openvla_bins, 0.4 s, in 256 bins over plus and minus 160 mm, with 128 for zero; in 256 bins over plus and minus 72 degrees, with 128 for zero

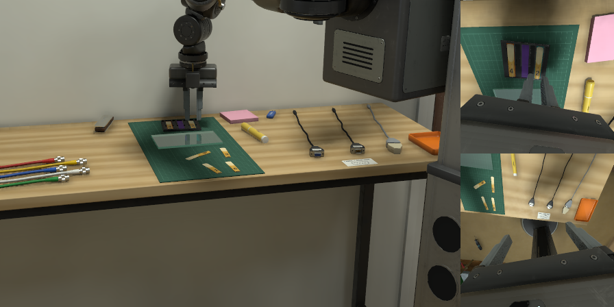R 227 -284 1587, -1 94 33, 81 -18 55, 110. L -89 -93 1845, -1 94 34, 100 0 3, 16. Base. Camera 555, 1 -94 -33

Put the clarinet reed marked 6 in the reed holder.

128 128 128 128 128 128 255 132 126 111 128 168 142 67 128 128 128
